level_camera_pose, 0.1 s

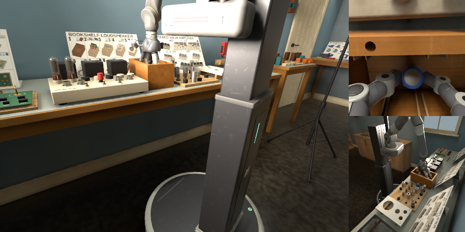R -120 189 1038, -1 100 2, -49 -2 87, 30, tips 0 -20 176, 30 116 164, 0 34 178, -30 115 164. Base. Camera 1086, 1 41 91, 100 -4 0
R470547510499600502451498587030t500500500i500500500m500500500r500500500 B500500500

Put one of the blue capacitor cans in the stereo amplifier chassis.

R473545511499600502449498586016t500503499m500495499
